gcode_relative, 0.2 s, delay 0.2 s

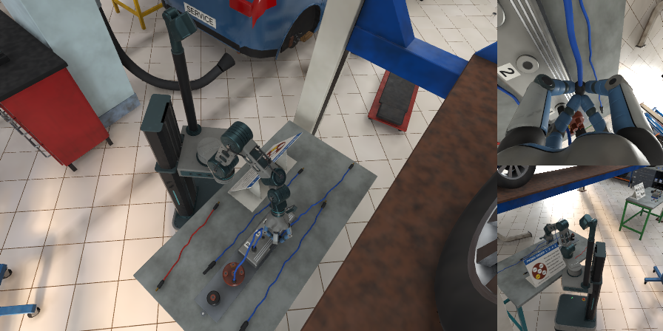R 422 -443 128, 8 -44 -89, -16 -89 43, 13, tips 0 -23 155, 22 0 156, 0 10 150, -8 0 149. Base. Camera 264 -809 1363, 1 52 -86, 100 6 4

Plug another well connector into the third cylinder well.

G91 G1 X-15.9 Y24.9 Z2.4 A5.1 B-9.4 C-3.8 S0.2
